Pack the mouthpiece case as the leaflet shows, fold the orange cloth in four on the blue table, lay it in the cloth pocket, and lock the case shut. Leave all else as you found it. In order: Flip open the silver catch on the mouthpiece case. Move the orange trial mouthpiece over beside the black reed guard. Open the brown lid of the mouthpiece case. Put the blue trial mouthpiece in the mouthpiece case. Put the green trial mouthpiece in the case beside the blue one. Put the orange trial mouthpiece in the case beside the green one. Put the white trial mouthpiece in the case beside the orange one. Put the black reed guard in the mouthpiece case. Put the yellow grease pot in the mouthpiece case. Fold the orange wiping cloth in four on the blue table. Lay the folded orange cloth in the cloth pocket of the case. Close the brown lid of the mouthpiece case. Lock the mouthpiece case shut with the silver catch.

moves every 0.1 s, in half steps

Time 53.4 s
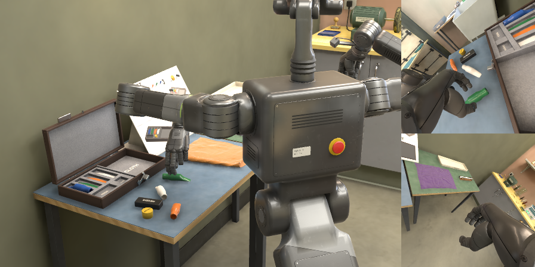C522 R625649721500600500489500599036t515521625i521572625m504573625r488573622l473575609e688632655 L471709677500600500519500598036t515479625i524428625m507428625r490460566l478461560e445634640

L500534498
L500524498
L498512498
hold
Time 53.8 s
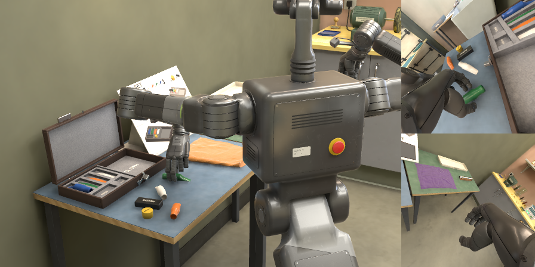C522 R625649721500600500489500599036t515521625i521572625m504573625r488573622l473575609e688632655 L472714677500600500519500598036t515479625i524428625m507428625r490460566l478461560e446637640

hold
Lt500496500i500502500m500503500
Lt500493500i500507500m500508500
Li500511500m500511500
Lt500495500m500505500
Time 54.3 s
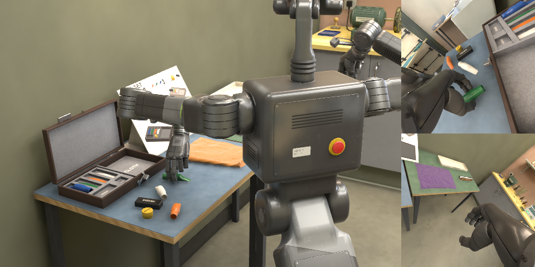C522 R625649721500600500489500599036t515521625i521572625m504573625r488573622l473575609e688632655 L471714677500600500519500598024t515473625i524434625m507435625r490460566l478461560e446637640

Lt500498500i500504500m500502500
Lt501490497i499501499m500503498l500500499
Lt503475491i498508496m499511495r500500497l501500498
Lt504463484i497516494m499517492l501500497
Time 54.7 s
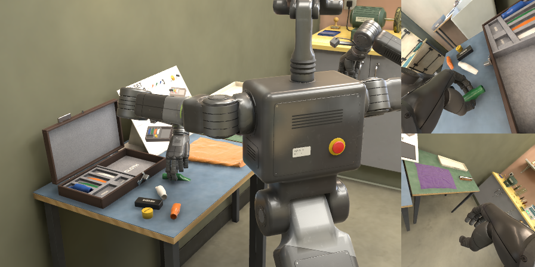C522 R625649721500600500489500599036t515521625i521572625m504573625r488573622l473575609e688632655 L471714677500600500519500598020t515471624i524435625m507436625r490460566l479461559e446637640

Lt504463483i497519493m499519491
Lt504463483i498520493m499520491r500500497l501500497
Li498520492m498520490
Lt504464483i498519493m498519491r500500497l500500498
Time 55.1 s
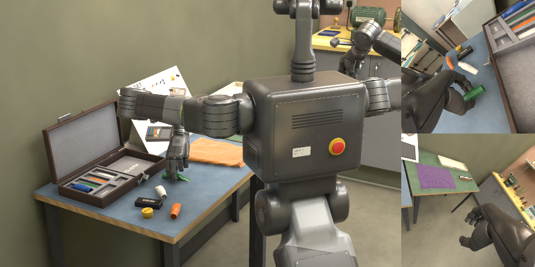C522 R625649721500600500489500599036t515521625i521572625m504573625r488573622l473575609e688632655 L471714677500600500519500598019t515470624i524436625m507437625r491460562l479461556e446637640

Lt504466485i497517494m498518492r499500497l500500498
Lt504468487i497516495m498517493l500500498
L500492498t503471488i497514495m497515493r500499497l500499498
L500478498t503473490i498514496m499515494l500499498
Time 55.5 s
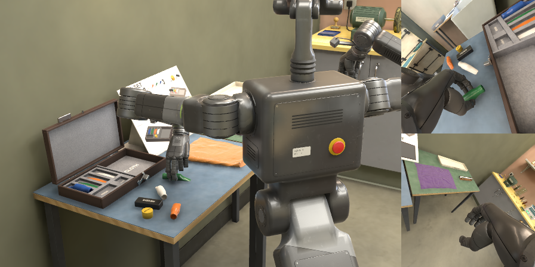C522 R625649721500600500489500599036t515521625i521572625m504573625r488573622l473575609e688632655 L472714677500600500519500598019t515470624i524436625m505437625r490460559l479461553e446637640

L498460498500494500500t503474490i498513496m500513494r500499498
L498450498500482500500t503475491r499499499l500499499e491474493
L498448498500470500500t503476491i498512496l500499499
L496456496500462500500t502477492m499512495r500499499
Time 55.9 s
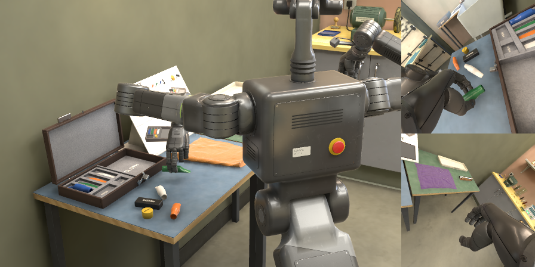C522 R625649721500600500489500599036t515521625i521572625m504573625r488573622l473575609e688632655 L472706677500600500508500600019t515471624i523436625m506437625r490459557l478459552e444633639

L488466495500458500500r500498499l500499499
L479478494500458500500t502476491
L469486491500458500500
L463494489500458500500t503474490m500513494
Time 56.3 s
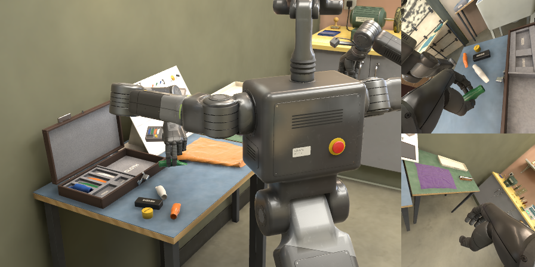C522 R625649721500600500489500599036t515521625i521572625m504573625r488573622l473575609e688632655 L468701676500600500480500598019t515471624i524436625m506437625r490457556l478458551e440632634

L461498487500458498500t503473490i498514496m500514494e477498464
L459500487502456498500e477496464
L459498487502458500500
L459498487500458500500
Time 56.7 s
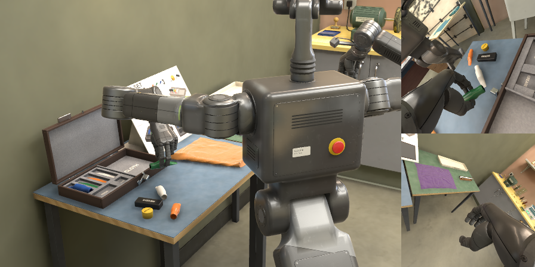C522 R625649721500600500489500599036t515521625i521572625m504573625r488573622l473575609e688632655 L460701674500600500452500588019t515471624i524436625m507437625r490457556l478458551e436631627

L461498487500458500500
L461500487500458500500t502475490i498512495m498513494
L461500487500458500500
L461498489500458500500t502475492
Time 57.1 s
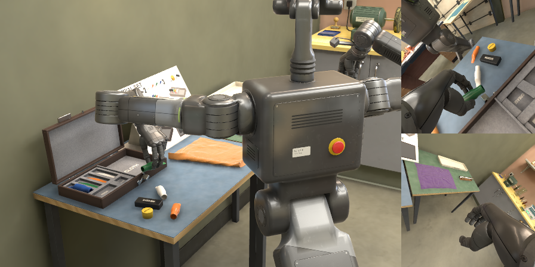C522 R625649721500600500489500599036t515521625i521572625m504573625r488573622l473575609e688632655 L453701672500600500429500571019t515471624i523436625m506437625r490457556l478458551e432632619

L459498489500458500500t503473490i499513496m500514494
L459498487500458500500t504469487i499515495m500515493e487494461
L461498487500458500500t504468487
L461498487500458502500t503469487
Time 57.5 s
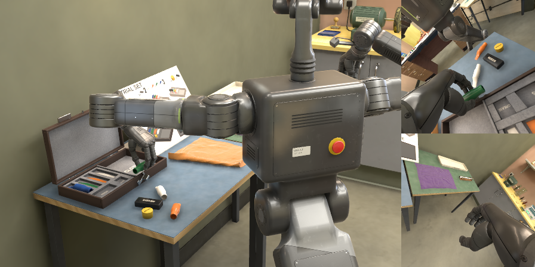C522 R625649721500600500489500599036t515521625i521572625m504573625r488573622l473575609e688631655 L445700670500600500412500547019t515471624i524436625m506437625r490457556l478458551e430632612

L461500487500458500500t503470488
L461498489500458500500
L461498489502458500500
L461498489500458500500t503471489i498514496m499514494
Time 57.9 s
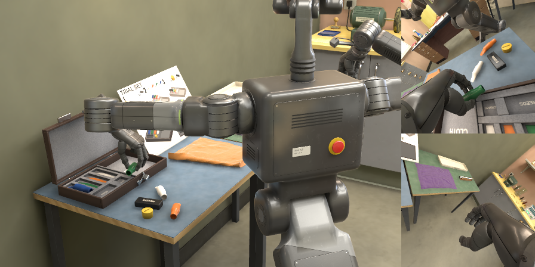C522 R625649721500600500489500599036t515521625i521572625m504573625r488573622l473575609e688631655 L437701667500600500402500520019t515471624i524436625m506437625r490457556l478458551e428632605

L461498487500458500500
L461498489500458500500
L461498487500456502500t503473490i497513495
L461498489500456502500t503474490m499513494
